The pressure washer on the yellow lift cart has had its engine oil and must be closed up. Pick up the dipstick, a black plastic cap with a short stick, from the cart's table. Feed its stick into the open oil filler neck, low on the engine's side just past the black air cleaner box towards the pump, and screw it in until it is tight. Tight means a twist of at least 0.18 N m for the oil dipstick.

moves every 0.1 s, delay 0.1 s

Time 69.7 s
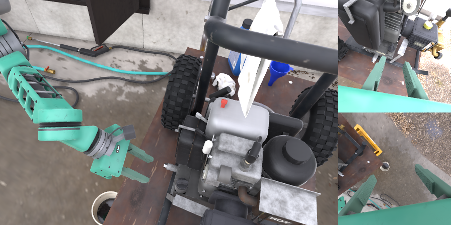C555 R449635245500600500436500423104e365605270 L498657310573567488485500401044e389631387

done
